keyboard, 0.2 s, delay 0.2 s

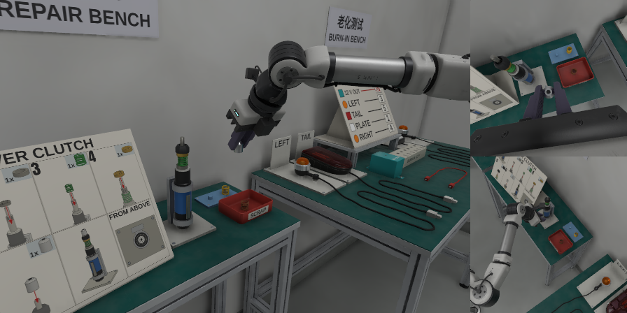R 17 212 699, -34 81 47, 81 -1 59, 20. Camera 1204, 1 33 94, 100 -4 0

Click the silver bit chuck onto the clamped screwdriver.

> a40 r16 w4 q1 x20
